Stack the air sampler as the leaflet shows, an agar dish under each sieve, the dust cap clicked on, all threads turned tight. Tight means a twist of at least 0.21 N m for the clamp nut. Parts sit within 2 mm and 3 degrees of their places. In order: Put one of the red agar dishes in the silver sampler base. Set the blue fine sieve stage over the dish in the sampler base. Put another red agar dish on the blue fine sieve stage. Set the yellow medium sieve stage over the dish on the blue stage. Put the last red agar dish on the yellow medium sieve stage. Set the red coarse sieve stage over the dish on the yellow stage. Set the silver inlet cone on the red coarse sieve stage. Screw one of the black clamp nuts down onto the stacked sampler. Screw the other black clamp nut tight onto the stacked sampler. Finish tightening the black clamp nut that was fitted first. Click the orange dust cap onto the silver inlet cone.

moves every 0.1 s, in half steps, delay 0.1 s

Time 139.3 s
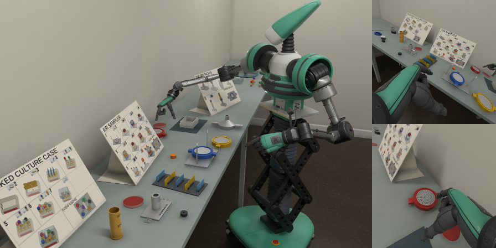C521 R467681750508593464407494464072t516488623i515605623m506543574r490540566l479539560e565623802 L579655599466557575591500541068t515509624i515397624m506456574r490460566l479461560e680653623

R460512575495532491500
R468514560496526493500
R478512541498518496500
R488512524499510498500
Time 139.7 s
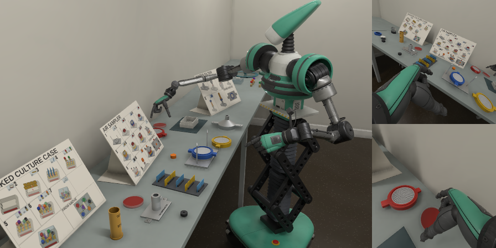C521 R459683765505591458401499487072t516488623i515605623m506543574r490540566l479539560e562623800 L579655599466557575591500541068t515509624i515397624m506456574r490460566l479461560e680653623

R494508510
R499504503
hold
hold
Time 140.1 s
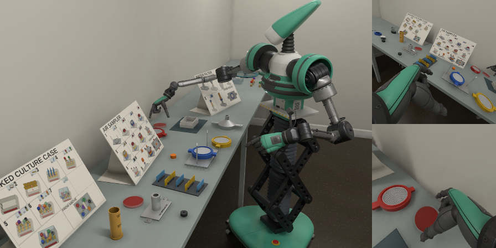C521 R457685768504590458400500491072t516488623i515605623m506543574r490540566l479539560e561624798 L579655599466557575591500541068t515509624i515397624m506456574r490460566l479461560e680653623

hold
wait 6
R501510497
R502522495
R503532492
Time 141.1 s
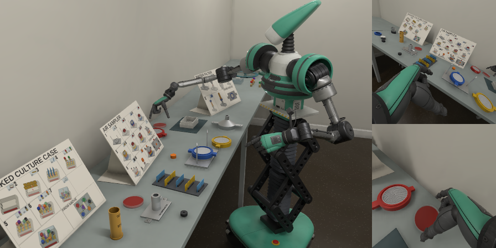C521 R457687768504591458400500491072t516488623i515605623m506543574r490540566l479539560e561625798 L579655599466557575591500541068t515509624i515397624m506456574r490460566l479461560e680653623

R503538492
R503540494
R503538496
R502528499502502499500
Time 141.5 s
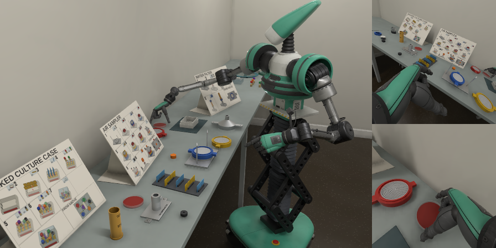C521 R457694766504590458400500491072t516488623i515605623m506543574r490540566l479539560e561627795 L579655599466557575591500541068t515509624i515397624m506456574r490460566l479461560e680653623

R501520497
R500510500
hold
Rt499500500
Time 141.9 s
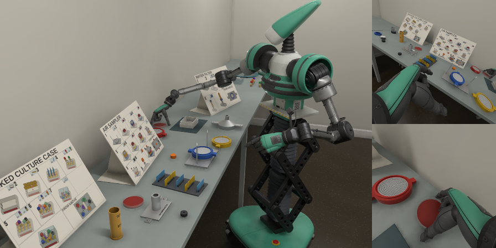C521 R458698766504591458400500492072t516488623i515606623m506543574r490540566l479539560e560629792 L579655599466557575591500541068t515509624i515397624m506456574r490460566l479461560e680653623

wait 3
R500494500
R500488500t499503501i499491503
Rt500505501i500488502
Ri500491501
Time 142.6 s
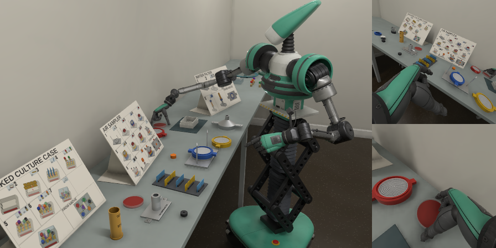C521 R458697766504591458400500492068t515489623i515601625m506543574r490540566l479539560e560629793 L579655599466557575591500541068t515509624i515397624m506456574r490460566l479461560e680653623

R500498500t500505501
Rt500506500i500497499
Rt500506500i500495500
Rt500502501i500497501
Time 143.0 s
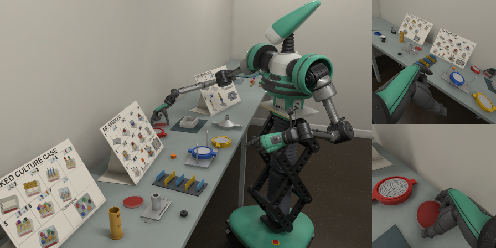C521 R458696766504591458400500492059t515495624i515594625m506543574r490540566l479539560e560629793 L579655599466557575591500541068t515509624i515397624m506456574r490460566l479461560e680653623

Rt500506502i500492502m500500498r500501498l500501498
Rt500511502i501489501m500500497r500500497l500500497
Rm500500497r500500497l501500497
Rm500500497r500500497l501500497
